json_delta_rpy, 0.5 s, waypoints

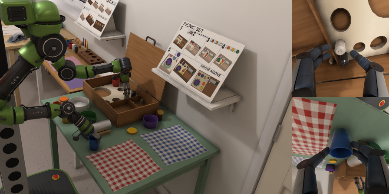R 265 -250 67, 43 15 -89, -44 90 -6, 49, tips 0 -33 145, 12 33 146, -12 34 147. L 650 102 91, 13 -4 -99, 32 95 1, 49, tips 0 33 145, 12 -33 146, -12 -33 146. Base. Camera -219 -1369 1027, 50 71 -49, 84 -53 9

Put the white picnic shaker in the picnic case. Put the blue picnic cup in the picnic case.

{"right": {"position": {"x": 20.9, "y": 6.6, "z": 41.3}, "rotation": {"roll": -0.1, "pitch": 0.4, "yaw": 0.5}, "grip": 0.28, "thumb": {"thumb_x": 0.0, "thumb_y": 10.7, "thumb_z": -2.5}, "index": {"index_x": 0.0, "index_y": -9.1, "index_z": -1.4}, "middle": {"middle_x": 0.0, "middle_y": -9.0, "middle_z": -1.2}}, "left": {"position": {"x": -74.3, "y": 20.7, "z": 52.9}, "rotation": {"roll": 0.4, "pitch": 1.7, "yaw": -4.8}, "grip": 0.40, "thumb": {"thumb_x": 0.0, "thumb_y": 0.6, "thumb_z": 0.0}, "index": {"index_x": 0.0, "index_y": -0.6, "index_z": -0.1}, "middle": {"middle_x": 0.0, "middle_y": -0.6, "middle_z": 0.0}}, "base": {"forward": -0.7, "left": 0.4, "turn_left": 0.0}}
